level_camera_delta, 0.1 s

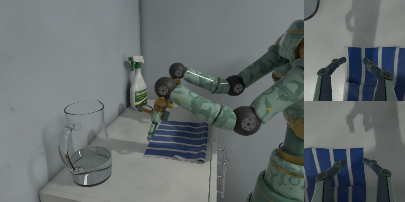R 53 346 900, -27 96 7, 24 -1 97, 28, tips 0 -20 96, 0 19 97. L -8 349 663, -27 96 6, 25 1 97, 28, tips 0 20 96, 0 -19 97. Camera 415, 0 33 95, 100 1 0

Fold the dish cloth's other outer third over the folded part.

R499515500500500500501t500500500i500500500 L500515500500500500501t500500500i500500500
